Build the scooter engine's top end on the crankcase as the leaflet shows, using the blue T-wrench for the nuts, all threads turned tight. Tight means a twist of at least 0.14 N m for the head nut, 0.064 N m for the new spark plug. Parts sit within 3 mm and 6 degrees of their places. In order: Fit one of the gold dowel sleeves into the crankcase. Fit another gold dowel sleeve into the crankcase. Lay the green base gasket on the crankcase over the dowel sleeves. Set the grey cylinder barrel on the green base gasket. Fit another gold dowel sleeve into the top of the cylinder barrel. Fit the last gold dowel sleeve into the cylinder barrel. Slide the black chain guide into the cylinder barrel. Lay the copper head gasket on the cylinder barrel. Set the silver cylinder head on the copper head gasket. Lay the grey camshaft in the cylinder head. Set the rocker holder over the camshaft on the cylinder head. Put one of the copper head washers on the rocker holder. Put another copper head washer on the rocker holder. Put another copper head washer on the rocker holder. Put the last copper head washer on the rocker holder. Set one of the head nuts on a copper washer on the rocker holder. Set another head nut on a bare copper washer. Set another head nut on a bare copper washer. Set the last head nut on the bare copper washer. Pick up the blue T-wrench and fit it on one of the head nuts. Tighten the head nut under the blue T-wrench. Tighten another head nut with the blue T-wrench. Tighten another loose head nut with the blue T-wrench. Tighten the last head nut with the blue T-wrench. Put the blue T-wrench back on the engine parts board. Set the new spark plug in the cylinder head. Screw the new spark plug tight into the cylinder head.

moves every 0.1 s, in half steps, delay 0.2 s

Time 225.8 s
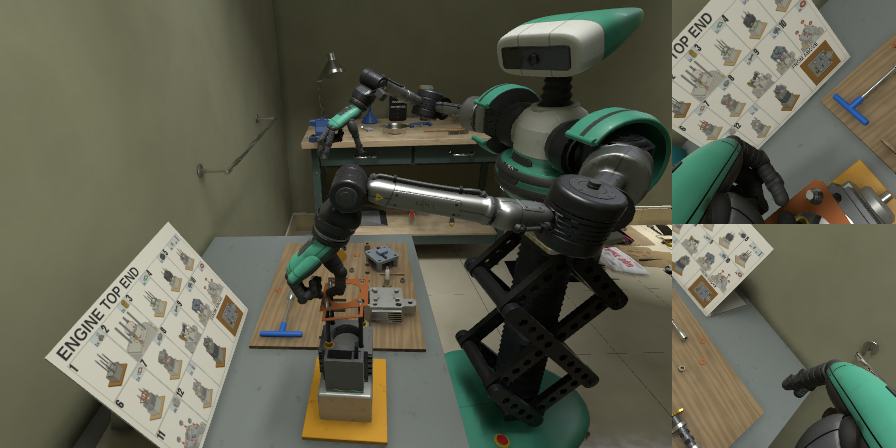C526 R502581534500600500405500470096t515487623i523604625m506606625r490540566l478539559e578560603 L491602389525597497595475483000t518466607i519446608m506456570r490459563l479460556e585562379

L502524500
L500526500
L500526502
L500526502
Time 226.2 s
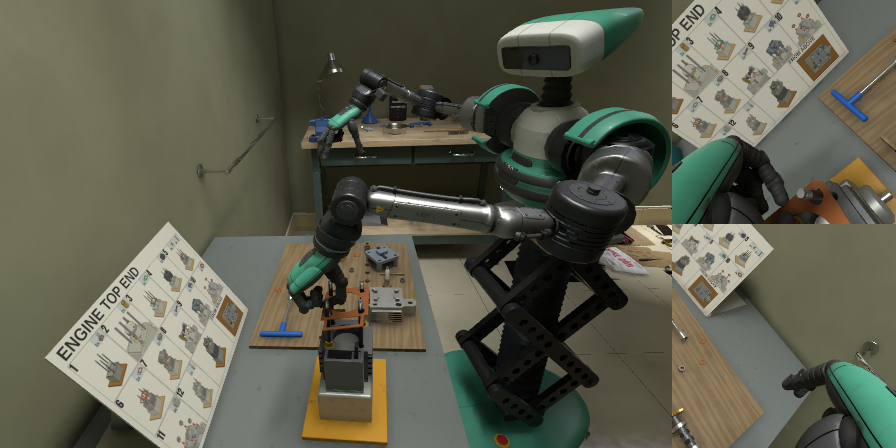C526 R502581534500600500405500470096t515487623i523604625m506606625r490540566l478539559e578560603 L491607389525597497595475483000t518466607i519446608m506456570r490459563l479460556e585564378

L502526500
L500522500
L500514500
hold
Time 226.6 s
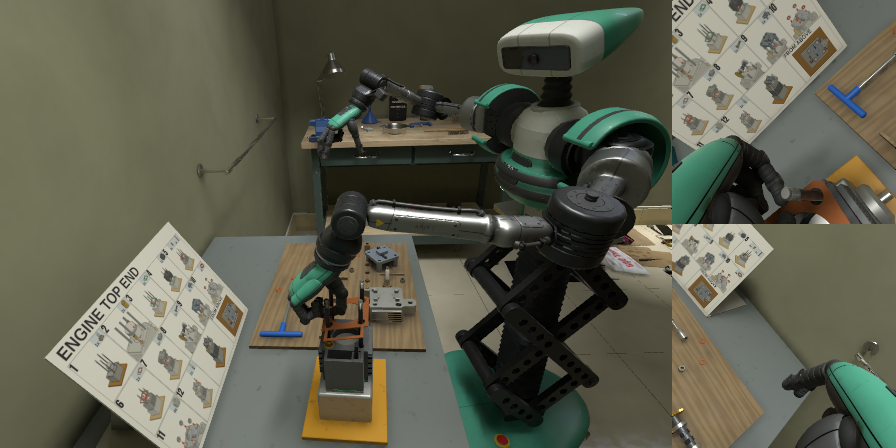C526 R502581534500600500405500470096t515487623i523604625m506606625r490540566l478539559e578560603 L491614389525597497595475483000t518466607i519446608m506456570r490459563l479460556e586566378

hold
hold
L500506500500502500500
L500512498
L500514500
